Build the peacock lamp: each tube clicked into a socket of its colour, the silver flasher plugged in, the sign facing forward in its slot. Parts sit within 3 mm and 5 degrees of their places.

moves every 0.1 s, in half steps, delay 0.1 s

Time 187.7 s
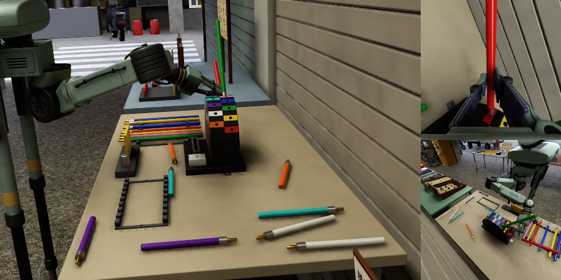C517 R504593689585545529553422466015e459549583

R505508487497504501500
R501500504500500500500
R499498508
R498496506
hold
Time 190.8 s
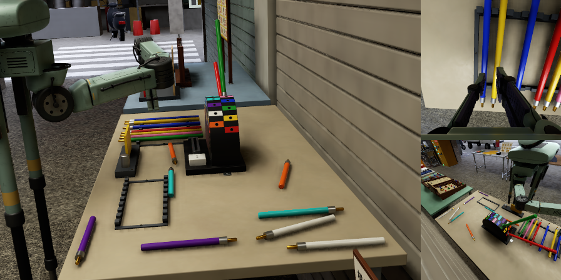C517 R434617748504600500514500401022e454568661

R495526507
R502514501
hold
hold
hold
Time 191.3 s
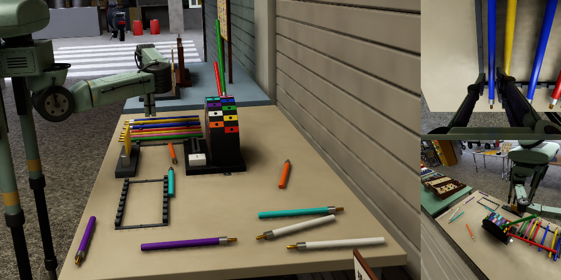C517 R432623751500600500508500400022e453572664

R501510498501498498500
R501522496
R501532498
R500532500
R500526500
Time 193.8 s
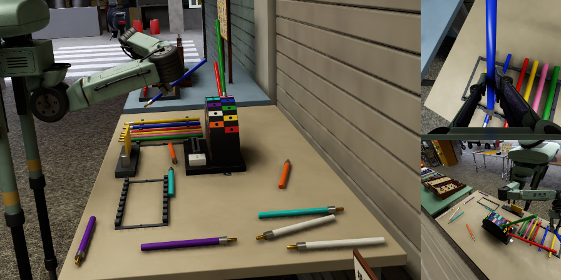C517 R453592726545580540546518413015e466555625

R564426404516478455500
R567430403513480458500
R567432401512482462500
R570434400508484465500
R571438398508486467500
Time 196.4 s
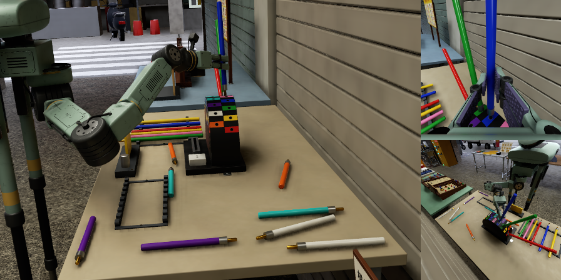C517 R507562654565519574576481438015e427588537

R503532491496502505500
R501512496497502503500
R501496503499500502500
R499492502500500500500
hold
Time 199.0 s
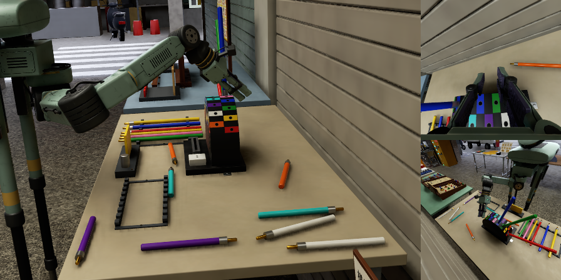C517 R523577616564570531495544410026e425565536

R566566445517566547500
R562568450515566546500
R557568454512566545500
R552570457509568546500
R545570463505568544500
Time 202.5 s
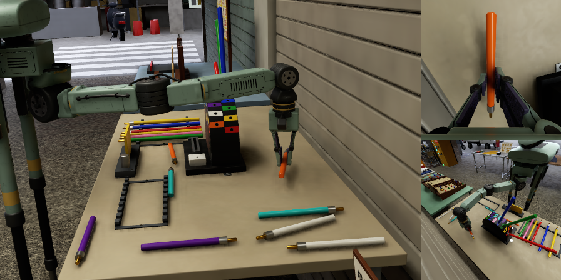C517 R550620592502600501402502520015e461569576

R445380499514456486500
R432388505514442479500
R424394515515434476500e429482413
R419406524514426473500
R418416532510424472500
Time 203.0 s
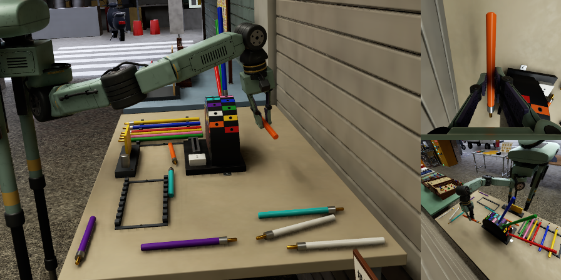C517 R534591594516597516405520476015e445558554

R412424543505424468500
R407430552504426465500
R406440560503428463500
R407446569501428460500
R408454578498432459500e475534476
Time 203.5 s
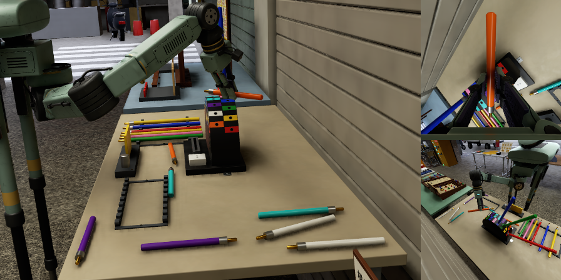C517 R510572606530589533449544426015e429560540

R411462587494434457500e486534485
R414472597490436456500e501528496
R420480605488438455500
R427488614485442452500
R439496616481446451500
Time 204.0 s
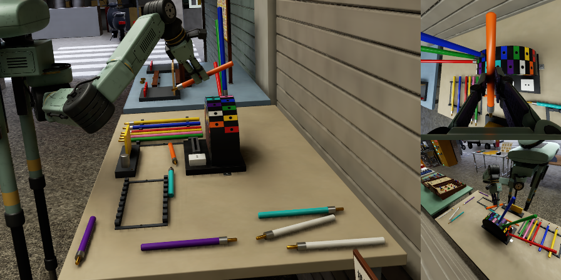C517 R488564630541579546515544411015e426566536

R450506622478448450500
R461514626473448450500
R478522626469452449500
R494528623466454447500
R511534619464456447500
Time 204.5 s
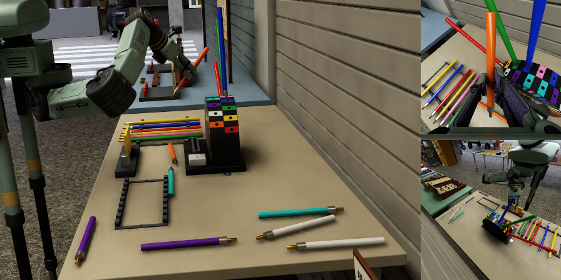C517 R479568662553569549565503424015e438560547

R527540614460456445500
R548546604456458446500
R560548587456462450500
R556542556469474463500
R543532524482486479500
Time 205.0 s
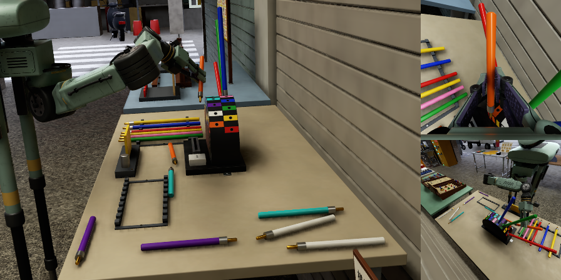C517 R489579689565560546576448461015e452548568

R525520496493494491500
R511514487
R504508489
hold
hold
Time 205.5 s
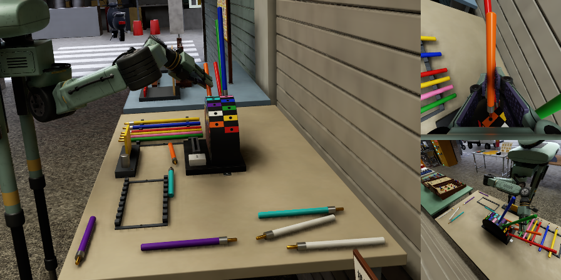C517 R493583688567558546574441467015e453549570

R500500500
hold
R500504494
R500508487
R501510485
R501510485
R502512482
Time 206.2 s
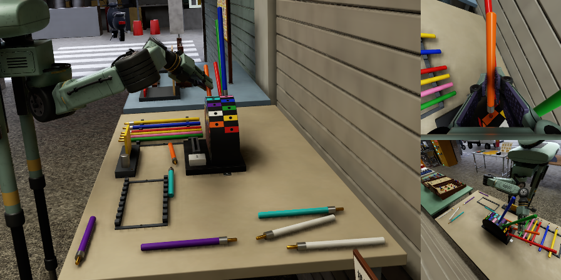C517 R493584686567558546574441467015e452550568

R502516475
R506520470497504503500
R509520469494506504500
R504510489495504502500
R499500502498500499500
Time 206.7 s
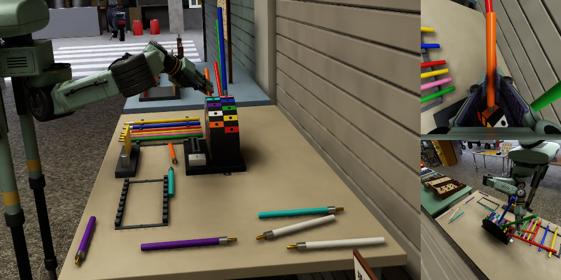C517 R493587682567559546574441467015e450552563

R497496508500500500500
hold
hold
R500498500
R501500498500500500511
hold
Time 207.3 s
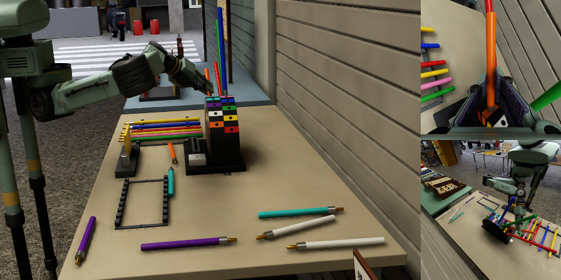C517 R493587682567559546574441467015e450553563

hold
hold
R498500499
R486490491
R474480484
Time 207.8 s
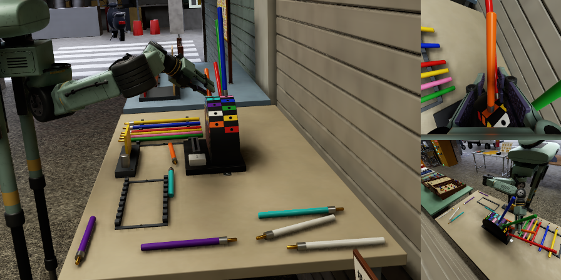C517 R493587682567559546574442467026e450553563

R457478491499502504500
R443488510499506510496
R428512542501516528500
R414530569500528547500e561486620
R410540587499538555500e573504658
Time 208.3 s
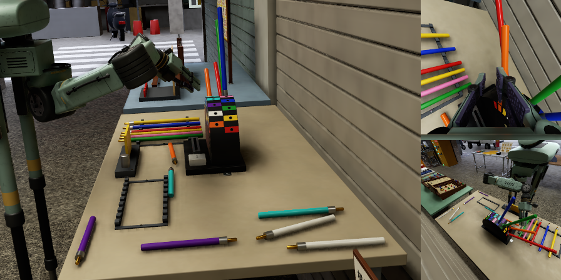C517 R479585685562567541578452461022e451547567

R412544592499544557500
R416546593498548552500
R417546596498550548500
R419548596499550544500
R423552598500552542500
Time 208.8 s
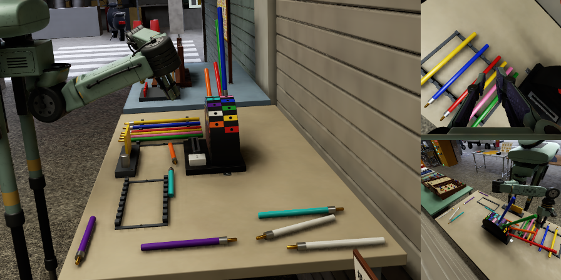C517 R457597709536591519569487429022e464547608

R428554595499556538500
R430556596497558537500
R433560593494560534500
R439566588492560533500e470538608
R454562569494544523500e474536578
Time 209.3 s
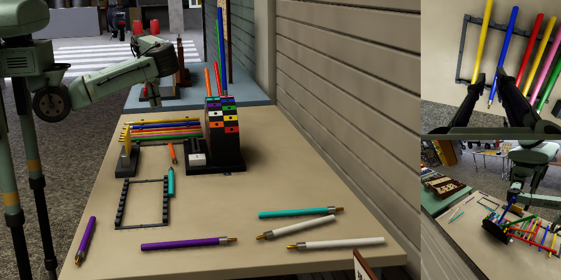C517 R438612734510599503526500403022e461555643

R471552547497526514500
R486540522500512506500
R495526507501504503500
R500514500
hold
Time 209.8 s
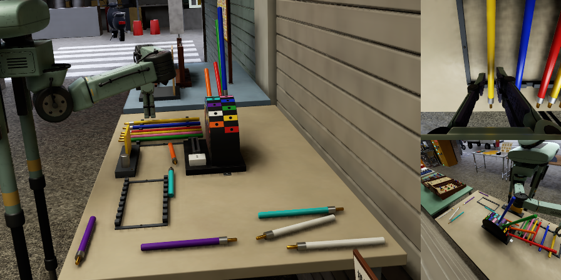C517 R432623742500600499508499400022e457562656

hold
hold
R502510501502500501500
R503520499
R503532499
R502532501
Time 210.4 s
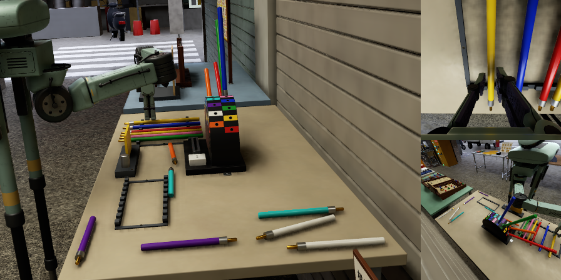C517 R433625742500600500508500400022e457563655

R500526500
R500514500500500500478
R500504500
hold
R500500500
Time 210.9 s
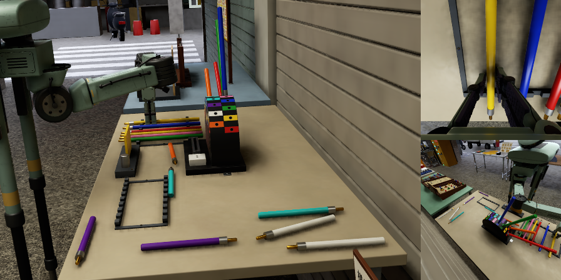C517 R433630742500600500508500400018e458566655

hold
hold
hold
hold
R500496500
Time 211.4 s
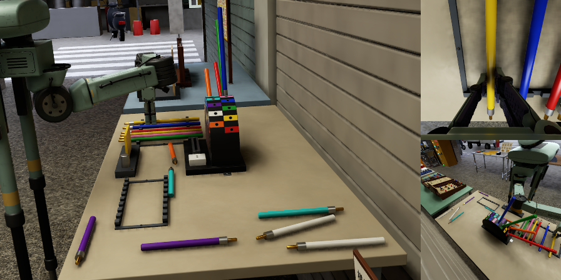C517 R433630742500600500508500400015e458566655

R500480500
R503458499501498498500
R512434485503490492500
R525418466504480484500
R543404445506468470500
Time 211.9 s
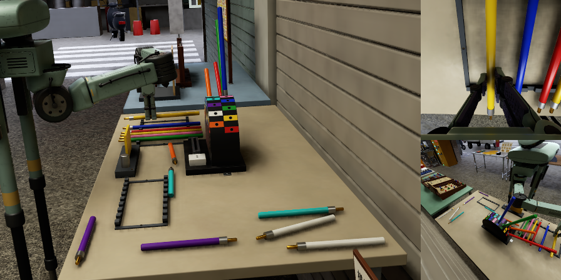C517 R434623741502600501511501401015e458561653

R557404431507458462500
R564404423504456459500e511432404
R564406421501458460500e515466405
R569406421500462460500e514478403
R573408422498464459500
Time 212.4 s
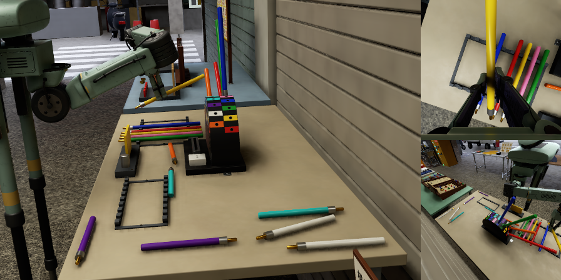C517 R448597724531594512545497411015e461545632

R576412423498466459500
R581412423497466456500e500494392
R588420425495466454500e500514392
R596430428494468451500e492512387
R607442432492468444500
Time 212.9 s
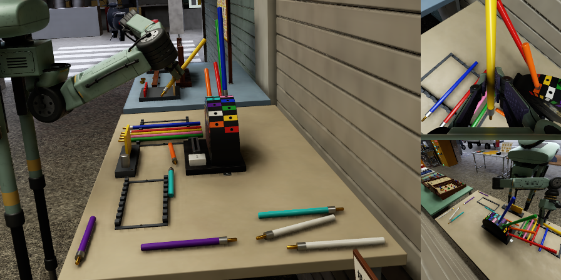C517 R468575703558577525565474429015e461542604

R613460440493470442500
R618494455495476443500
R617524465498482446500
R587542476503488463500
R554546481505496485500
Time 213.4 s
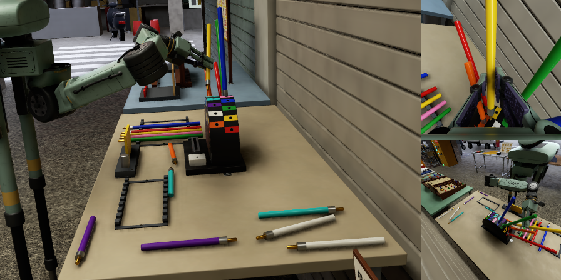C517 R497568689581544538558438447015e456549576

R525538483503500497500
R510526484
R501514490
hold
hold
